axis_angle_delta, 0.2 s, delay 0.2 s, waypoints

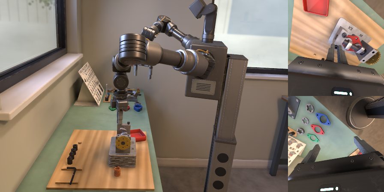R 446 -218 1146, 0 0 -100, -92 39 0, 110. L 428 337 1034, 0 0 -100, -54 84 0, 11. Base. Camera 88 1431 1533, 19 -93 -30, -97 -22 6

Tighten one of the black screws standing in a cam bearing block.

right position: 0.0 0.0 0.0
left position: 0.0 0.0 0.0; rotation: 0.06 -0.29 0.96 1.0; gripper: 2.1
base: 0.0 0.0 0.0
